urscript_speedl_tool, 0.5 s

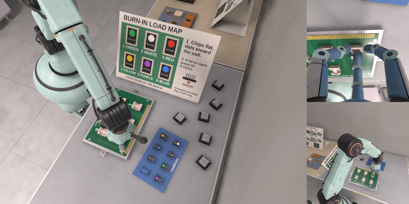R -146 733 233, -8 100 3, -81 -5 -58, 22, tips 0 -25 146, 21 11 147, 8 -4 131. Camera 790, -3 88 47, 100 4 0

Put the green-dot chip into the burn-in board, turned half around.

speedl(in_tool([0.230, -0.100, -0.009, 0.05, 0.12, 0.13]), a=5)
rq_move(214)
set_thumb([0.000, 0.002, 0.002])
set_index([0.001, 0.001, -0.002])
set_middle([0.000, 0.000, 0.000])
